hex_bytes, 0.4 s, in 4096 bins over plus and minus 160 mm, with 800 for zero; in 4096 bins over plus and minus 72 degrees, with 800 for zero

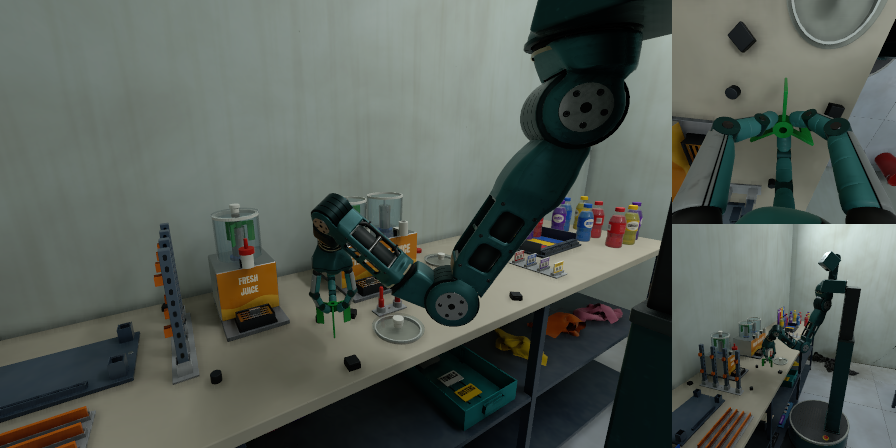R -18 358 657, 0 100 1, 9 1 -100, 17, tips 0 -17 152, 14 8 152, -16 9 152. Base. Camera 452, -1 24 97, 100 4 0

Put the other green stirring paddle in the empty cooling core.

7AC4A54B582F7EB7FBFC4800800800800800800800800800800800800
